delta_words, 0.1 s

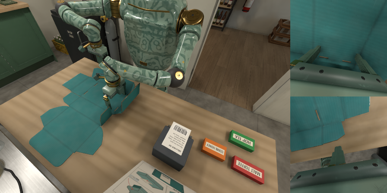R -265 481 700, -1 100 1, -86 -1 51, 0. L -138 535 455, -1 100 0, 51 0 86, 110. Base. Camera 550, 2 74 67, 100 -2 0

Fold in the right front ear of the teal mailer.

R left 12 down 34 near 5 tipaway 0 open 1 L down 12 near 1 tipaway 0
